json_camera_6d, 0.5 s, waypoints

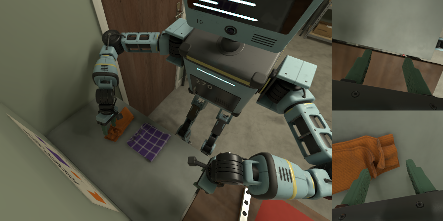R -302 97 857, -12 78 62, -34 55 -76, 61. L 134 259 618, -18 47 86, 58 -65 48, 53. Base. Camera 1617, 2 -59 -81
{"right": {"position": [-0.302, 0.097, 0.857], "rotation": [0.932, 0.303, -0.198, -0.341, 0.554, -0.760], "gripper": 0.061}, "left": {"position": [0.134, 0.259, 0.618], "rotation": [-0.792, -0.590, 0.158, 0.583, -0.654, 0.482], "gripper": 0.053}, "base": [0.000, 0.000, 0.000]}

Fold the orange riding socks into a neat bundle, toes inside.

{"right": {"position": [-0.263, 0.013, 0.874], "rotation": [0.926, 0.318, -0.205, -0.364, 0.603, -0.710], "gripper": 0.066}, "left": {"position": [0.134, 0.259, 0.618], "rotation": [-0.792, -0.589, 0.159, 0.583, -0.654, 0.482], "gripper": 0.053}, "base": [0.000, 0.000, 0.000]}
